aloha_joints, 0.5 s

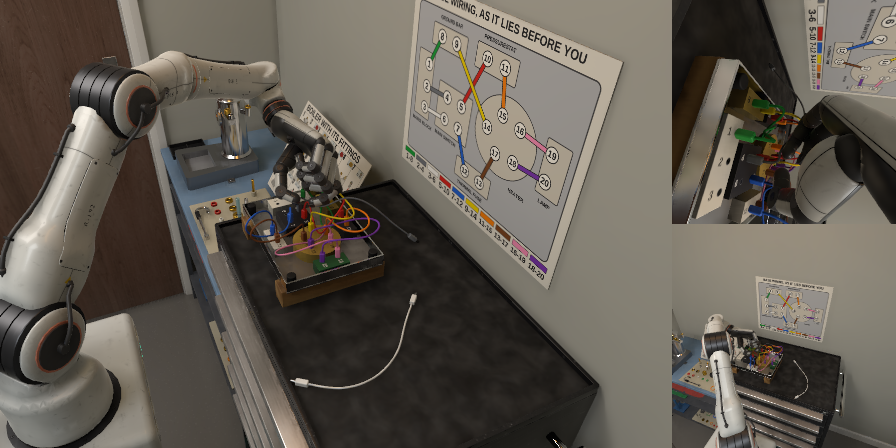R joints -41 40 72 -98 132 12, 555 191 107, -46 -65 -60, 82 -58 0, 5, tips 25 48 154, 25 86 157, 9 62 105, -14 57 94, -30 55 85. Torso joints 527. Base. Camera 238 -651 740, 34 72 -60, 91 -42 0
[-0.708, 0.696, 1.264, -1.715, 2.304, 0.215, 0.04, 0.025, 0.048, 0.154, 0.025, 0.086, 0.157, 0.009, 0.062, 0.105, -0.014, 0.057, 0.094, -0.030, 0.055, 0.085, 0.527, 0.000, 0.000, 0.000]

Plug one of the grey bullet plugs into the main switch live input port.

[-0.708, 0.708, 1.295, -1.677, 2.259, 0.278, 0.00, 0.025, 0.053, 0.154, 0.026, 0.081, 0.157, 0.009, 0.062, 0.106, -0.014, 0.057, 0.095, -0.029, 0.055, 0.085, 0.527, 0.000, 0.000, 0.000]
